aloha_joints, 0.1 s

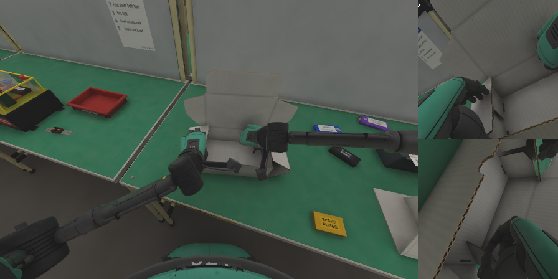R joints 85 53 -109 117 30 -58 13, 484 -180 48, 40 -53 -75, 52 80 -29, 0, tips 20 36 106, 19 51 107, 6 45 63, -10 43 56, -22 42 51. L joints 26 30 -60 126 -17 -83 69, 428 23 86, 34 -7 -94, -94 -5 -34, 90, tips 15 6 124, 21 -99 125, 4 -99 126, -13 -99 122, -28 -98 106. Torso joints 279. Base. Head 0 46. Camera 115 1 529, 63 0 -77, 0 -100 0
[0.455, 0.520, -1.051, 2.205, -0.300, -1.445, 1.213, 0.94, 0.015, 0.006, 0.124, 0.021, -0.099, 0.125, 0.004, -0.099, 0.126, -0.013, -0.099, 0.122, -0.028, -0.098, 0.106, 1.485, 0.927, -1.896, 2.048, 0.516, -1.006, 0.225, 0.00, 0.020, 0.036, 0.106, 0.019, 0.051, 0.107, 0.006, 0.045, 0.063, -0.010, 0.043, 0.056, -0.022, 0.042, 0.051, 0.279, 0.000, 0.000, 0.000, 0.001, 0.799]

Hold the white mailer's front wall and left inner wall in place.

[0.453, 0.508, -1.040, 2.175, -0.277, -1.435, 1.217, 0.91, 0.016, 0.003, 0.125, 0.021, -0.099, 0.125, 0.004, -0.099, 0.126, -0.013, -0.100, 0.121, -0.028, -0.100, 0.105, 1.477, 0.919, -1.906, 2.031, 0.524, -0.999, 0.216, 0.00, 0.020, 0.058, 0.091, 0.024, 0.031, 0.091, 0.006, 0.045, 0.063, -0.010, 0.042, 0.056, -0.021, 0.041, 0.052, 0.279, 0.000, 0.000, 0.000, 0.003, 0.799]
